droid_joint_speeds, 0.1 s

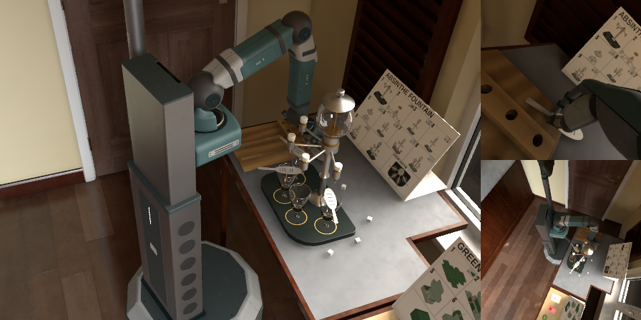R joints 5 61 118 -35 5, 537 -28 23, 1 5 -100, 99 -16 0, 0, tips 22 33 125, 21 56 125, 6 35 76. Torso joints 706. Base. Camera -677 -1142 1415, 45 58 -67, 81 -59 4

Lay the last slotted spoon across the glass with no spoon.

[0.00, 0.00, 0.00, 0.00, 0.00, 1.00, -0.007, 0.021, -0.003, -0.008, -0.023, -0.006, 0.000, 0.000, 0.000, 0.000, 0.000, 0.000, 0.00]
